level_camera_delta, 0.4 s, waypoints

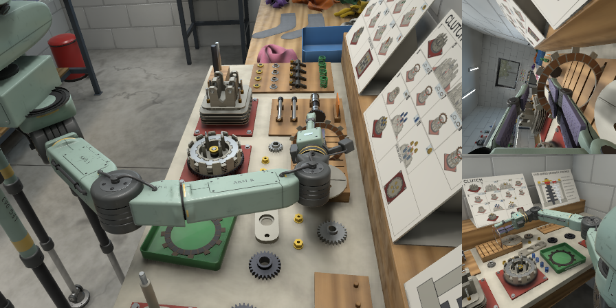R 152 547 791, 18 15 97, 22 96 -19, 36. Base. Camera 691, -6 61 79, 100 9 0

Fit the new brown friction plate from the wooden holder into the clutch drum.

R500500500500500500487 B500500500
